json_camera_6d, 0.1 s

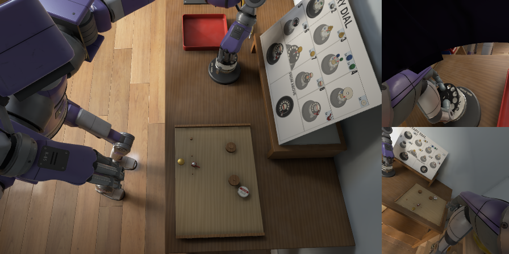R -200 85 536, -2 40 92, 100 5 0, 96, tips 15 -12 123, 21 106 124, 4 106 125, -13 107 122. L 125 -247 969, -2 40 92, 54 -77 35, 14, tips 17 -25 107, 18 -64 108, 6 -44 67, -10 -42 59. Base. Camera 1732, 2 -40 -92
{"right": {"position": [-0.200, 0.085, 0.536], "rotation": [0.048, -0.917, 0.396, 0.999, 0.053, 0.002], "gripper": 0.096, "thumb": [0.015, -0.012, 0.123], "index": [0.021, 0.106, 0.124], "middle": [0.004, 0.106, 0.125], "ring": [-0.013, 0.107, 0.122]}, "left": {"position": [0.125, -0.247, 0.969], "rotation": [-0.842, -0.501, 0.199, 0.539, -0.768, 0.346], "gripper": 0.014, "thumb": [0.017, -0.025, 0.107], "index": [0.018, -0.064, 0.108], "middle": [0.006, -0.044, 0.067], "ring": [-0.010, -0.042, 0.059]}, "base": [0.000, 0.000, 0.000]}

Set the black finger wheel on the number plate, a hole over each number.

{"right": {"position": [-0.199, 0.085, 0.536], "rotation": [0.048, -0.917, 0.397, 0.999, 0.053, 0.002], "gripper": 0.096, "thumb": [0.015, -0.012, 0.123], "index": [0.021, 0.106, 0.124], "middle": [0.004, 0.106, 0.125], "ring": [-0.013, 0.107, 0.122]}, "left": {"position": [0.125, -0.243, 0.979], "rotation": [-0.837, -0.508, 0.202, 0.546, -0.764, 0.344], "gripper": 0.011, "thumb": [0.016, -0.026, 0.105], "index": [0.019, -0.060, 0.106], "middle": [0.006, -0.044, 0.068], "ring": [-0.010, -0.042, 0.060]}, "base": [0.000, 0.000, 0.000]}
